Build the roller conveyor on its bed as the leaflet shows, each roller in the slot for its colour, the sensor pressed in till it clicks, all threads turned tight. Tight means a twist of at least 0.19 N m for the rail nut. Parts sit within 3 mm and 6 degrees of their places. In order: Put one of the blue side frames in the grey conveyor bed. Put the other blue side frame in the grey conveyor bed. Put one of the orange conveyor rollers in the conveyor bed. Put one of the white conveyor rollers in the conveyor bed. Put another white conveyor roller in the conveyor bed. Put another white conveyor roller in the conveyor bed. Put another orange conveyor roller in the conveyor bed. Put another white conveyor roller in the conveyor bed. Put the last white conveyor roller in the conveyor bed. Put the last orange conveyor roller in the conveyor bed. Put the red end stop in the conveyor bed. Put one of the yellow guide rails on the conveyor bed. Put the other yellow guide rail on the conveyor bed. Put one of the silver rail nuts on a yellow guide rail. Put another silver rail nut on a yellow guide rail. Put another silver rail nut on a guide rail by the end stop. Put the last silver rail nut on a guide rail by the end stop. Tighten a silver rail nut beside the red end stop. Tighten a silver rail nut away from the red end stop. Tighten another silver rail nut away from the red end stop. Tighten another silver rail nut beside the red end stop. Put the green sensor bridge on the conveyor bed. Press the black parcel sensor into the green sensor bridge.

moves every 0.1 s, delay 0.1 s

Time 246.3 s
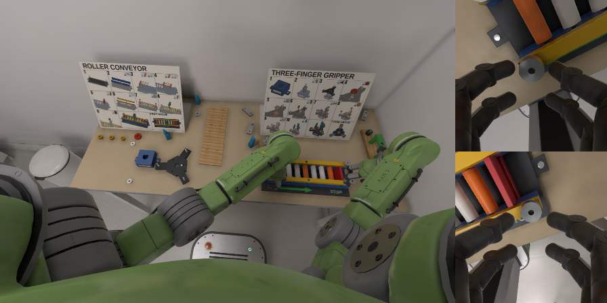C562 R619676308500600500592500461031t519477646i518523646m482523646r482477646e565620253 L538683313500600501582500443031t519524646i518476647m482477646r482523646e478613265

R501505498500486500500
R501509499500488499500
R500513499500493499500
R499515499
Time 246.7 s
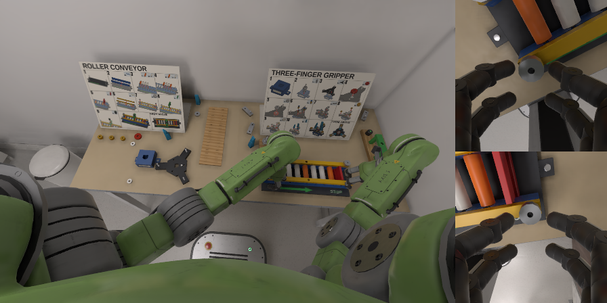C562 R620678308500600500598500481031t519477646i518523646m482523646r482477646e565620253 L539683313500600501582500443031t519524646i518476647m482477646r482523646e478613265

R498510499
R499503499
hold
hold
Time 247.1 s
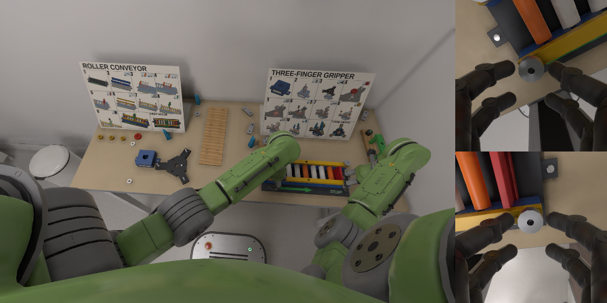C562 R620683307500600500598500483031t519477646i518523646m482523646r482477646e565622253 L538683313500600501582500443031t519524646i518476647m482477646r482523646e478613265

Rt500505500i500495500m500495500r500505500 Lt500495500i500505500m500504500r500495500
Rt500511500i500489500m500490500r500510500 Lt500490500i500511500m500510500r500490500
Rt500506498i500491497m500490497r500509497 Lt500497499i500505499m500504499r500495499
Rt500514494i500479491m500478491r500522491 Lt500489496i500517493m500516494r500483494
Rt500524487i500467481m500470482r500531482 Lt500480490i500530484m500527486r500473485
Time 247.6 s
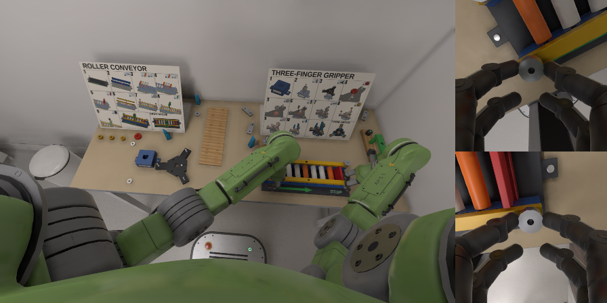C562 R620683307501600500598500482020t519482647i518518647m482515646r482485646e565622253 L539683313500600501582500443021t519518647i518481647m482483646r482516646e478613265

Rt500526487i500465480m500473484r500528484 Lt500474487i500537479m500532482r500468481
R497498500500513500500t500527486i500464479m500476485r500524485 L498499501500513500500i500536480m500523487r500478486
R494498501500536500500i500464480m500476486r500524486 L495499503500536500500t500474487i500537479m500523487r500477486
R492498503501554500500t500526487 L494499506500553500500
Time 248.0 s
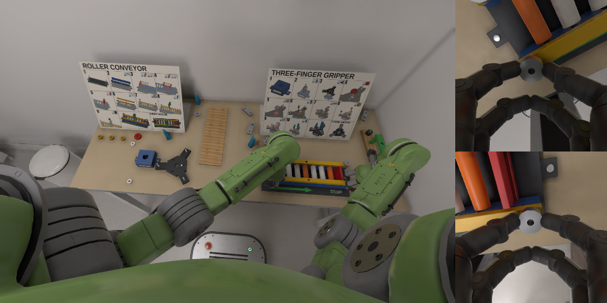C562 R620683307500600500597500476017t519484645i518516645m482505641r482495641e565622253 L538683313500600500578500438017t519516645i518484645m482495641r482505641e478614265

R492498505501560500500 L494499508500560500500
R494498507500561500500 L496499508500561500500
R495498508500561500500 L499499508500561500500
R497498508500561500500e501503503 L501499508500560500500e505509506
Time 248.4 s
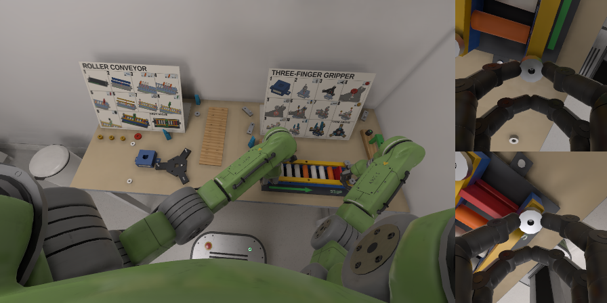C562 R617683310500600500549500413017t519484645i518516645m482505642r482495642e564626253 L536683316500600500508500400016t519516645i518483645m482495641r482505641e477616267

R499498508500561500500 L502499508500560500500
R501498508500560500500 L504499506500560500500
R503498508500561499500 L506499505500561500500
R505498506500561499500 L507499503500560500500
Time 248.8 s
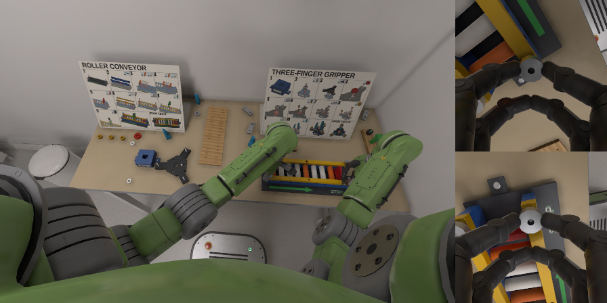C562 R617682313500600500464499407017t519484645i518517646m482505642r482495642e566627256 L538682320500600499429499429016t519516645i518483646m482495641r482505641e480618269

R506498505500561499500 L508499501500560499500
R507498503500560500500 L508499499500560499500
R508498501501560500500 L508499497500561500500
R508498499500561499500 L507499495501561500500
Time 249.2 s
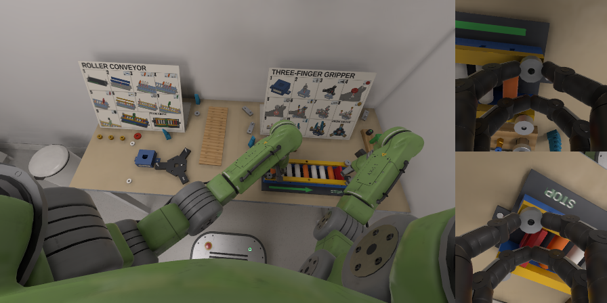C562 R619682316500600499405500467017t519484645i518517646m482505642r482495642e569629259 L541682321500600499400500508016t519516645i518483646m482495641r482505641e482620271

R508498497500561499500 L506499493500561500500
R507498496500561500500 L505499492500560500500
R506498494500561500500i500463478m500476485 L503499491500560500500
R505498492500561500500 L501499490500560500500
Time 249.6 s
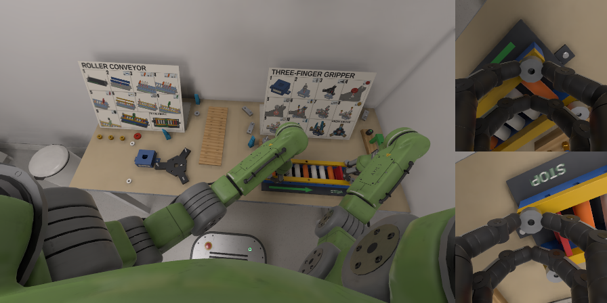C562 R623682315500600500415500552017t519484645i518517646m482505642r482495642e571632260 L544682319499600500443500582016t519516645i518483646m482495641r482505641e484622271

R504498491500561500500 L499499490500561500500
R502498491500561500500 L497499490500561500500
R499498490500560500500 L495499490500560500500
R497498490500560500500 L494499491500560500500
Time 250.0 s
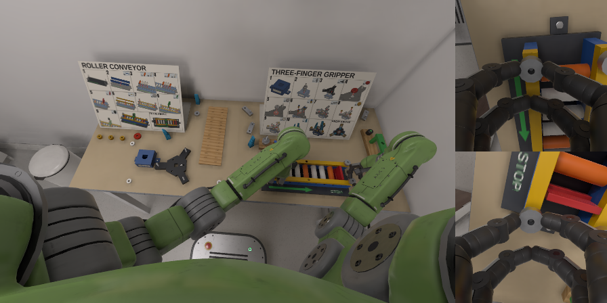C562 R625682312499600500486500599017t519484645i518517646m482505642r482495642e571634259 L545682315500600500526500596016t519516645i518483646m482495641r482505641e483625269

R496498491499561500500 L492499492500560500500
R494498492499561500500 L491499494500560500500
R492498493500560500500 L490499496500560500500
R491498495500561500500 L491499498500547500500
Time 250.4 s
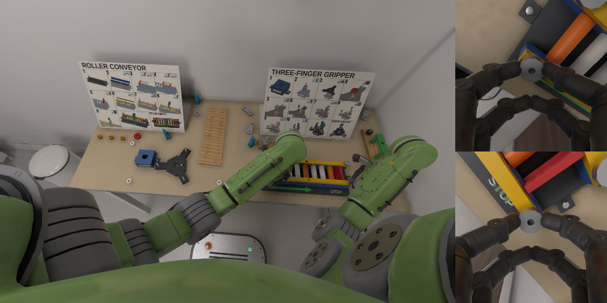C562 R624682309500600500567500574017t519484646i518516645m482505642r482495642e570637257 L543682313500600500591500542016t519516645i518484645m482495641r482505641e481628267

R491498496500561500500 L495499499500524500500
R492498498500548500500
R495498499500524500500
hold
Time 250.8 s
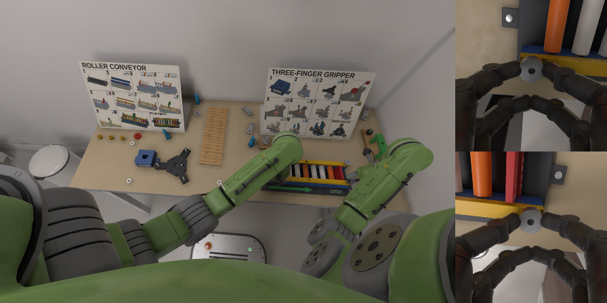C562 R621682307500600500600500502017t519484646i518516645m482505642r482495642e567640255 L541682312500600500600500500016t519516645i518484645m482495641r482505641e479630266

hold
Rt500520491i500471485m500481489r500518489 Lt500480491i500529486m500518490r500482490
R499498499501500500500t500507497i500489496m500493497r500507497 Lt500493497i500511496m500506497r500493497
Rt500499500i500501500m500501500r500499500 Lt500501500i500499500m500499500r500501500
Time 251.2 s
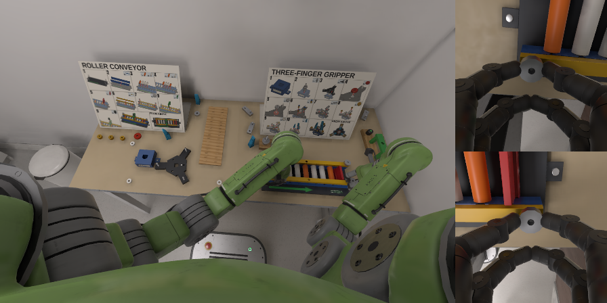C562 R620682307500600500600500496017t519484646i518517646m482505642r482495642e567640255 L541682312500600500600500501017t519516645i518483646m482495641r482505641e479630266

Rt500499500i500501500 Lt500501500
Rt500499500i500501500m500501500r500499500 Lt500501500i500499500m500499500r500501500
Rt500499500i500501500m500502500r500498500 Lt500501500i500498500m500498500r500502500
Rt500496500i500504500m500507501r500493501 Lt500503500i500497500m500497500r500503500
Rt500495500i500505500m500511503r500489503 Lt500503500i500497500
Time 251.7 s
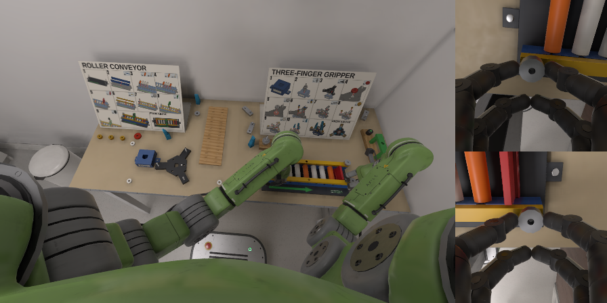C562 R621682307500600500600500496022t519481646i518519646m482507642r482493642e568640255 L541682312500600500600500501022t519519646i518481646m482492642r482507642e480630266

Ri500503500m500512503r500488503 Lm500494501r500506501
Rt500499500r500491502 Li500498500m500491503r500509503
R500499499500496500500m500506501r500494501e500499500 L499499499500496500500m500490504r500510504e502503501
R503499500500476500500m500503501r500497501e502495502 L503499500500476500500t500501500m500492503r500508503
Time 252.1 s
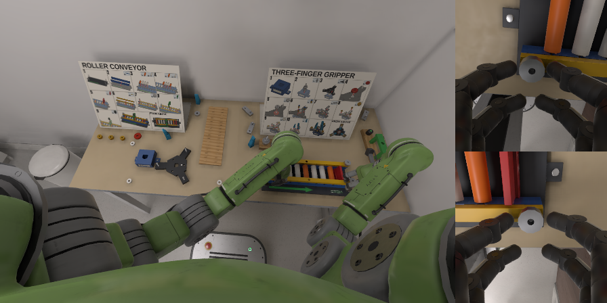C562 R621682307500600500600500496031t519476646i518523646m482520645r482480645e568640255 L541682312500600500600500501028t519522646i518478646m482486643r482514643e480630266

R506499501500453500500m500502501r500498501 L506499501500454500500t500501501m500495502r500506502
R508499503500441500500 L507499502500442500500m500497501
R507500504500440500500 L507500504500439500500
R505499505501440500500 L506499506500439500500e507496506
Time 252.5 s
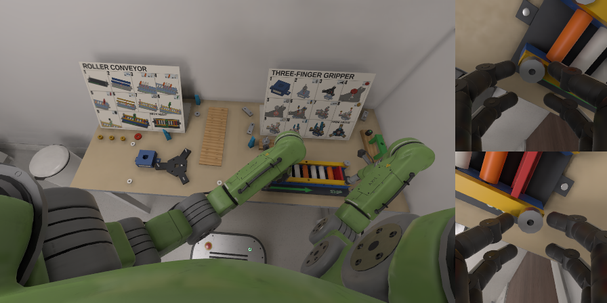C562 R623683308499600500587501550031t519476646i518523646m482523646r482477646e569639256 L543683313500600500585500553030t519523647i518477646m482478646r482522646e481629267

R504498506501439500500e503498502 L503499507500439500500m500499500e506495506
R502498508500439499500 L501499508500439500500
R500499509500439499500 L500499508500439500500
R498499508500439500500 L498499508501439500500
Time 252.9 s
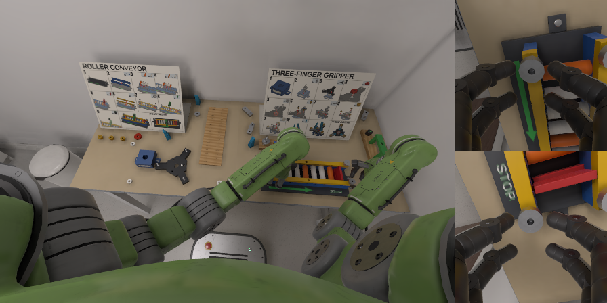C562 R625683310499600500528500596031t519476646i518523646m482523646r482477646e571637259 L545683316500600500524500597030t519523647i518477646m482477646r482523646e484626270

R496499507500439500500 L495500508501439500500
R494499507500439500500 L494500506500439500500
R493499506500439500500 L492499505500439500500
R492498504500440500500 L491498504500440499500
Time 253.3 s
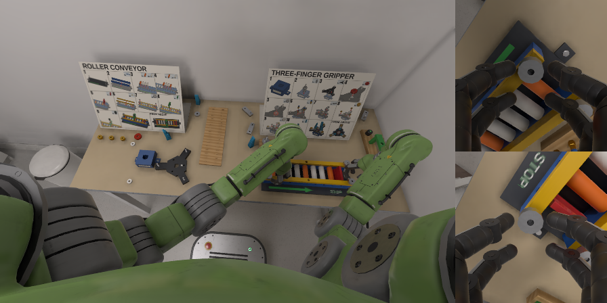C562 R624683315500600499434500576031t519476646i518523646m482523646r482477646e571635260 L544683320499600500431500573030t519523647i518477646m482477646r482523646e484623271

R490498503501440500500 L490499502500439500500
R490499500501439500500 L490499500500439500500
R490499499500439500500 L490499498500439500500
R490499497500440500500 L491499497500439500500e493499496
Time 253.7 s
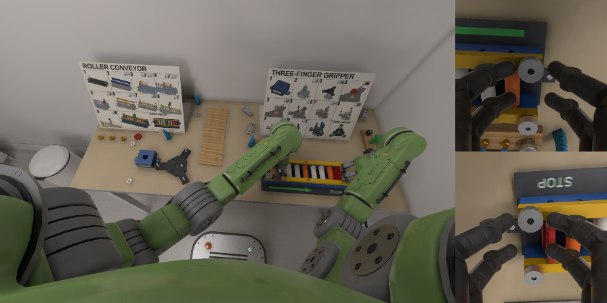C562 R621683316500600500400500509031t519476646i518523646m482523646r482477646e570633260 L541683321500600499400500504030t519523647i518477646m482477646r482523646e482620271

R491499495500439500500 L491500495500439500500
R492499493500439500500 L492500493500439500500
R494499491500439500500 L494500491500439500500
R495499490501439500500 L496499490500439500500
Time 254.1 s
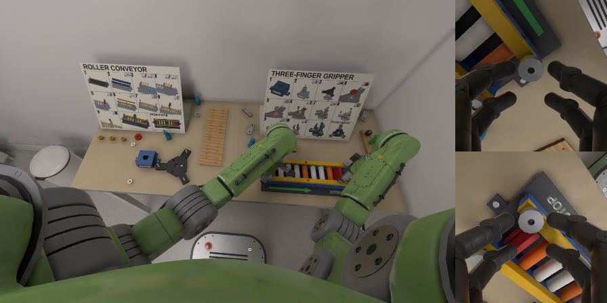C562 R617684315500600499438500422031t519476646i518523646m482523646r482477646e567632257 L537684319500600500442500419030t519523647i518477646m482477646r482523646e479620269

R497499490501439500500 L498499490500439500500
R500499490500440500500 L500499490500439500500
R502499491500440500500 L502500490500439500500
R503499492500439500500 L504500491500440500500
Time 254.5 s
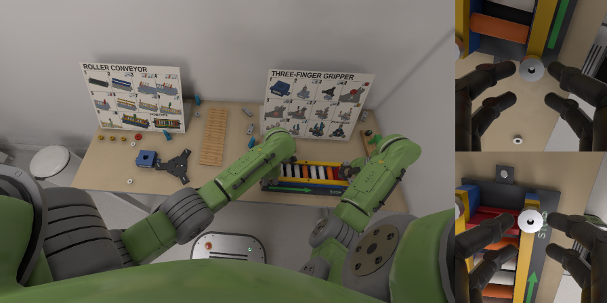C562 R617684311500600500521500402031t519476646i518523646m482523646r482477646e565629254 L537684316500600500526500403030t519523647i518477646m482477646r482523646e477617266

R504499492500443500500 L505499493500443500500
R503499495500464500500 L503499496500463500500
R501499498500486500500
Re499491499 L499500499500498500500
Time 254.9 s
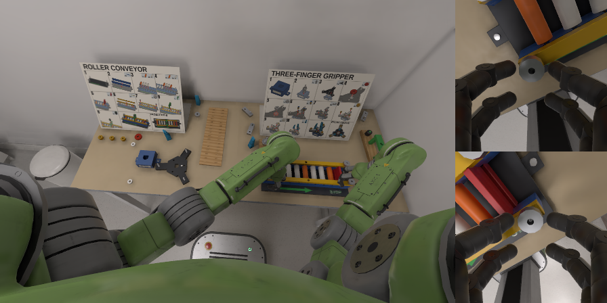C562 R618684308500600500581500442031t519476646i518523646m482523646r482477646e565627253 L539684313500600500585500447030t519523647i518477646m482477646r482523646e478613266

R499499499 L499499499
hold
Rt500502500i500498500m500498500r500502500 Lt500496499i500502500m500502500r500497500
Rt500507500i500493500m500492500r500508500 Lt500494499i500507500m500508500r500492500
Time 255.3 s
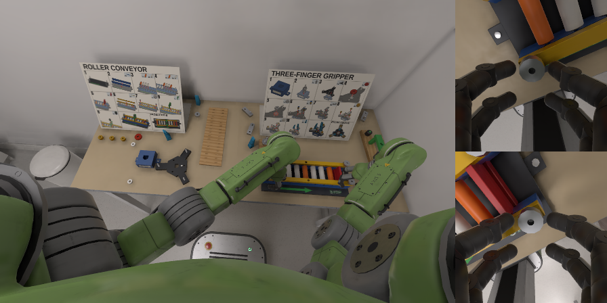C562 R618684308500600500583500444031t519476646i518523646m482523646r482477646e565626253 L539684313500600500586500448030t519523647i518477646m482477646r482523646e478613266

Rt500503500i500498500m500498500r500502500 Lt500495500i500510500m500510500r500493500
Rt500507498i500489497m500489497r500511497 Lt500496500i500504500m500505500r500495500
Rt500516493i500476489m500476489r500524489 Lt499500500i500501500m500502500
Rt500525487i500464480m500465480r500535480 Lt500490496i500515494m500513494r500486494
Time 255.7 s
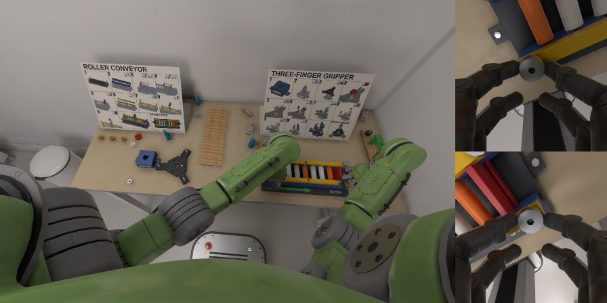C562 R618684308500600500583500444021t519481646i518518646m482517646r482483646e565626253 L539684313500600500586500448021t519519647i518482647m482485647r482516647e478613266

Rt500525488i500464480 Lt500480491i500529486m500527486r500473486
Rt500526487i500464480m500476486r500524486 Lt500473486i500538477m500533479r500467479
R498498500501504499500 L498499499500504500500i500537478m500526484r500474484
R496498502500524499500e499500500 L496499502500525500500t500473486i500538478m500526484r500474484e499508500
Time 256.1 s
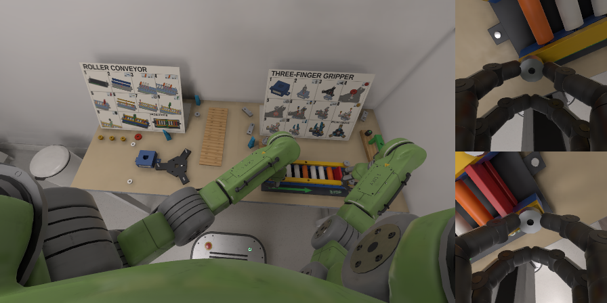C562 R618684308500600500583500444017t519484645i518516645m482505641r482495641e565626253 L539684313500600500586500448017t518517646i518484646m482495642r482505642e478613266

R495498505500546500500e500501502 L494499504500547500500
R495498507500558500500 L494499507500558500500
R496498508500561500500 L495499508500561500500
R498498509500561500500 L497499508500561500500
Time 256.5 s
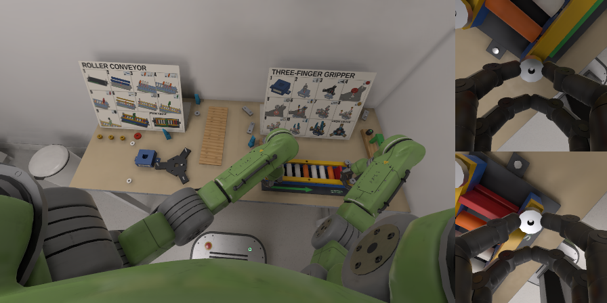C562 R617682310500600500541500409017t519484645i518516645m482505641r482495641e565625254 L537682315500600500545500411016t519516646i518484646m482495642r482505642e477615266

R500498508500561499500 L499499508500561499500
R502498508500561499500 L501499508500561499500
R504498507501561499500 L503499507500561500500
R506499506501561500500 L505499506501561500500
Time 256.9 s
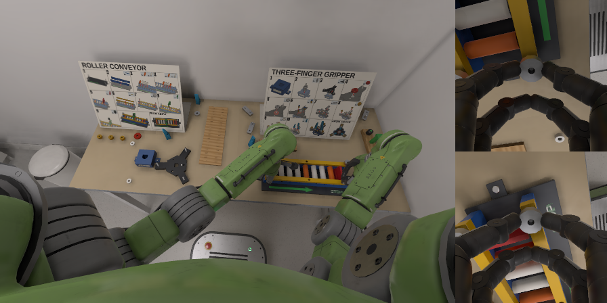C562 R617682313500600499466499406017t519484645i518517645m482505641r482495641e566628256 L537682318500600499470500405016t519516646i518484646m482495642r482505642e478618268

R507498504500561500500 L506499504500561500500
R508498502500561500500 L507499502500561500500
R508499501500561499500 L508499501500561500500
R508498498500561499500 L508499499500562500500
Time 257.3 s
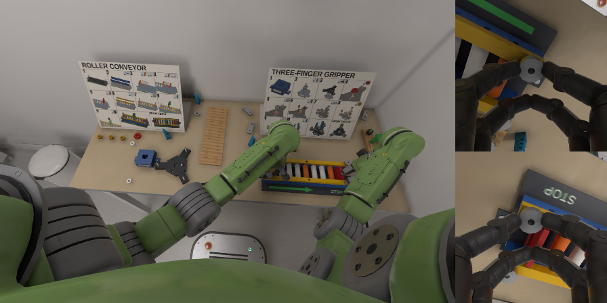C562 R620682316500600500403499477017t519484645i518517645m482505641r482495641e569630259 L540682321500600500404500472016t519516646i518484646m482495642r482505642e481619270

R508498496500560500500 L508499497500561500500
R507499495500561500500 L507499494500561500500
R506498493500561500500 L506499493500561499500
R504498492500561500500 L504499491500562499500
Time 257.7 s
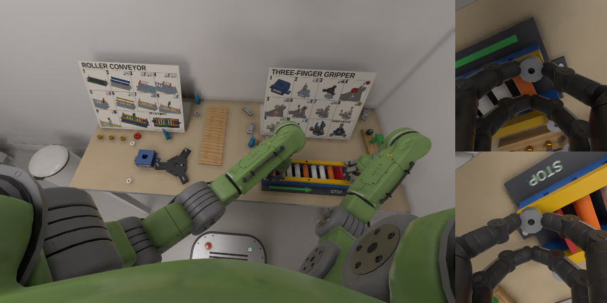C562 R623682315500600500420500560016t519484645i518517645m482505641r482495641e571633260 L543682320499600500418499557016t518516646i518484646m482495642r482505642e484621271

R502499491500561500500 L503499490500561500500
R500498490500561500500e499501497 L501499490500561500500
R499498490500561500500e498502496 L498499490500561500500e500501498
R497499491500561500500 L496499490500561500500
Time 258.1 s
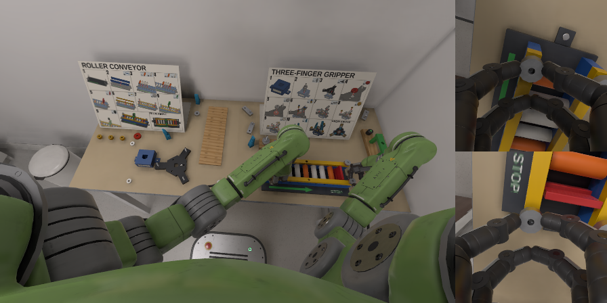C562 R625682312500600500496500600016t519484645i518517645m482505641r482495641e571635259 L545683317500600500491500600016t518516646i518484646m482495642r482505642e484624270

R495498491500561500500 L494499490500561500500
R493498492499561500500 L493499492500561500500
R492499494499561500500 L491499493500561500500
R491499496500561500500 L490499495500561500500
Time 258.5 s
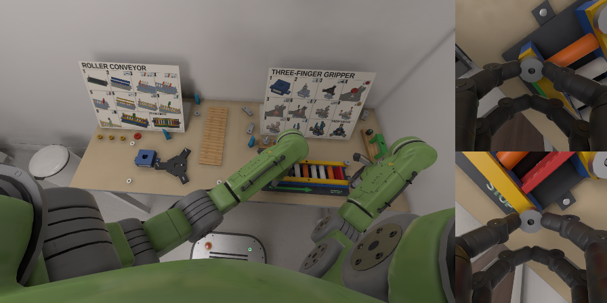C562 R624682308500600500575500567016t519484645i518516645m482505641r482495641e569638256 L544683313500600500572500570016t518516646i518484646m482495642r482505642e482626268

R491498497501557500500 L490499497500557500500
R494498498500537500500 L493499498501536500500
R497499499 L496499499500514500500
R499498499500502500500
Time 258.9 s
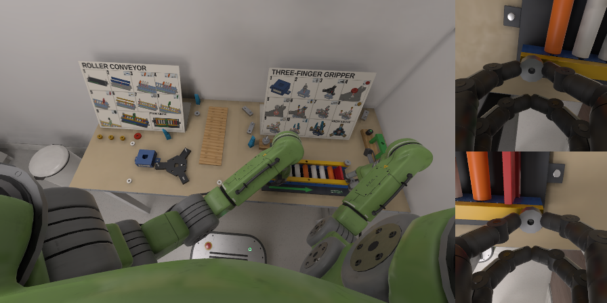C562 R621682307500600500600500498016t519484645i518516645m482505641r482495641e567640255 L541683312500600500600500502016t519516646i518484646m482495642r482505642e479629266

hold
Rt500519492i500471486m500482490r500518490 Lt500480491i499530485m500520488r500480488
Rt500507497i500489496m500493497r500507497 Lt500493498i500511497m500507497r500493497
Rt500499500i500501500m500501500r500499500 Lt500501500i500499500m500499500r500501500
Ri500501500
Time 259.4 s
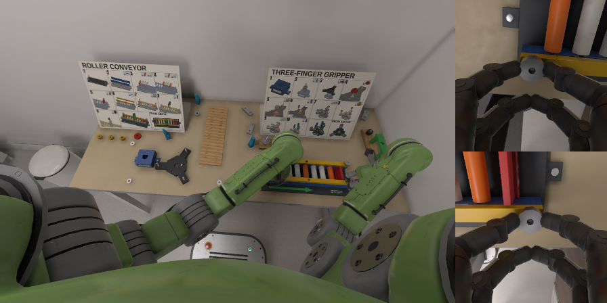C562 R621682307500600500600500496018t519482646i518517646m482506642r482494642e567640255 L541683312500600500600500500018t519518646i518483647m482494643r482506643e479629266

Rt500499500i500502500m500501500r500499500 Lt500501500i500498500m500499500r500501500
Rt500499500i500502500m500502500r500498500 Lt500501500i500498500m500499500r500501500
Rt500497500i500503500m500503500r500497500 Lt500505500i500495500m500493501r500507501
Rt500497499 Lt500506500m500488502r500512502
Rt500498500m500506501r500494501 Lt500504500m500488503r500512503
